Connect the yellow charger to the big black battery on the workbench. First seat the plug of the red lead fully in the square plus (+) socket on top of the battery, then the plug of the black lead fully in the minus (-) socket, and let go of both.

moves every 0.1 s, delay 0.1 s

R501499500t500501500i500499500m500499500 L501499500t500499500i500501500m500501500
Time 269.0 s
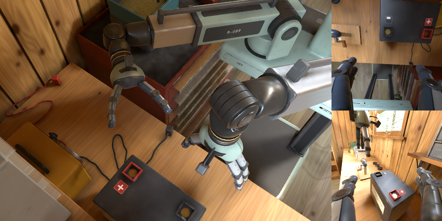C560 R482670346533514406408481465126t500425646i512574647m488574647e486664411 L525665313500600500420500560126t500575645i512426647m488426647e545615325

R496501505t500512500i500488500m500488500 L504501498500503501500t500488500i500512500m500512500
R488504513500501500500 L510504495499507501500i500512500m500512500
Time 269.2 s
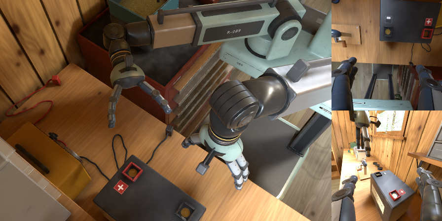C560 R481670346533514406408481465126t500428646i512571647m488571647e485664411 L525665313499600500420500560126t500572646i512429647m488429647e545615325

R476509525502505498500t500511499i500489499m500489499 L515507493497513502500t500489500i500511500m500511500
R467514536503509497500t500507499i500490499m500490499 L516508494496519503500t500492499i500511499m500511499
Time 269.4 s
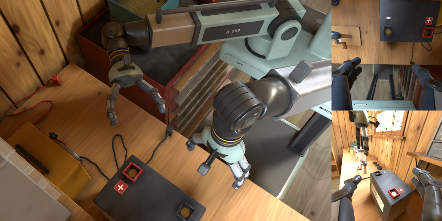C560 R479671348532514406408482466110t500436646i512563647m488563647e484665412 L527666312499600499423500563110t500564646i512437647m488437647e546615324

R461519544505516494500t500506500i500489500m500489500 L515508495494523503500t500494500i500511500m500511500
R459522548507523492500t500506500i500488500m500488500 L513507495494526503500t500494500i500511500m500511500
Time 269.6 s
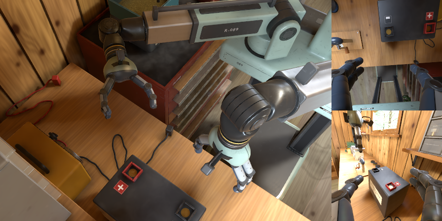C560 R473673355527515405406484471100t500440645i512557646m488557646e482666417 L529668311497600497430500572100t500560646i512443647m488443647e549617325

R461522547509528490500t500506500i500488500m500488500 L512506495493527503500t500494500i500512500m500512500
R464522544510530490500t500507500i500488500m500488500 L511506495493528502500t500493500i500512500m500512500
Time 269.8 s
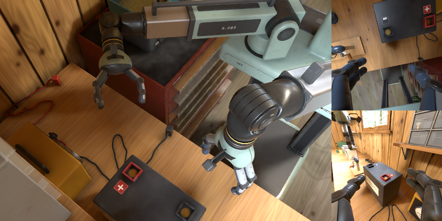C560 R464679365510519402401492488087t500444646i512548647m488548647e482669428 L532669310493600493446502584088t500556646i512451647m488451647e555619326

R466522542510530490500t500508500i500488500m500488500 L511506496492528502500t500492500i500512500m500512500
R466523541510531490500t500509500i500488500m500488500 L511506496492527501500t500492500i500512500m500512500
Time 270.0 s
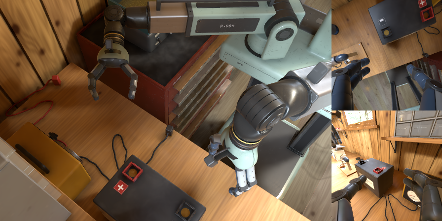C560 R459682370499523403400497501079t500447646i512543647m488543647e484669431 L533670309492599491456505590079t500553646i512456647m488456647e556620327

R466524540510531489500t500509500i500495500m500495500 L511507496491527501500t500491500i500505500m500505500
R467524539510531489500t500509500i500495500m500495500 L511507496491527500500t500491500i500505500m500505500
